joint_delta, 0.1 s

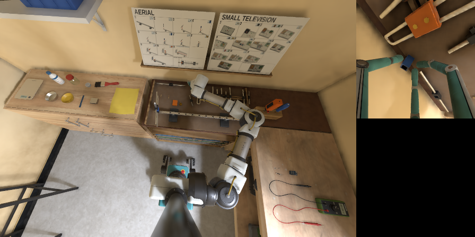R joints 102 29 -100 92 68 -61 -51, 806 -48 61, 49 15 -86, -49 86 -13, 26, tips 0 -38 200, 7 4 200, -11 4 200. Torso joints 238. Base. Camera 162 0 934, 36 4 -93, 10 -99 0

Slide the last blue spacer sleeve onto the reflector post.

R494483500470504507488501t500499500i500500500m500500500 B500500500
